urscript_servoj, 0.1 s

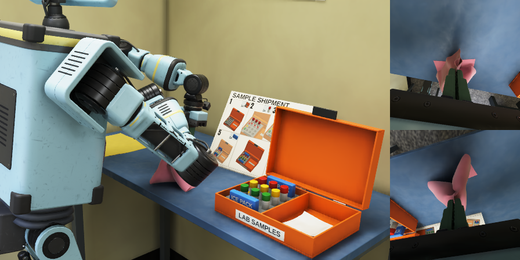R joints 54 17 -64 123 31 -116 76, 368 -50 129, 37 -1 -93, 0 100 -1, 2. L joints 102 -2 -109 66 109 -78 -115, 456 -46 134, -16 1 -99, 1 -100 -1, 2. Torso joints 511. Base. Camera -535 -1215 636, 63 72 -28, 76 -65 2
servoj([0.9406, 0.2991, -1.1106, 2.1511, 0.5393, -2.0164, 1.3197]) # right
rq_move(251) # right
servoj([1.7846, -0.0361, -1.9041, 1.1559, 1.9053, -1.3617, -2.0148]) # left
rq_move(249) # left
set_torso([0.511])
set_base([0.000, 0.000, 0.0000])

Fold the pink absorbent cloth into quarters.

servoj([0.9420, 0.2987, -1.1101, 2.1525, 0.5394, -2.0182, 1.3200]) # right
rq_move(249) # right
servoj([1.8357, -0.0212, -1.9050, 1.2059, 1.9400, -1.3678, -1.9901]) # left
rq_move(255) # left
